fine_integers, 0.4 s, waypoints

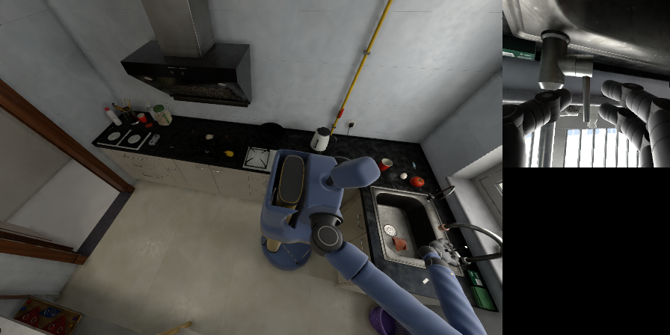R 902 -26 935, 84 33 -43, -37 93 -1, 34, tips 0 -29 177, 15 27 178, -15 27 178. Base. Camera -182 -510 2133, -18 56 -81, 97 25 -4
90191,-2596,93518,-3885,19818,2358,3351,0,-2892,17659,1517,2724,17824,-1517,2694,17801,0,0,0

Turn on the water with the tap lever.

95392,-513,93676,-3892,19797,2363,3324,0,-2842,17671,1517,2685,17788,-1517,2725,17810,-6,-4,-4
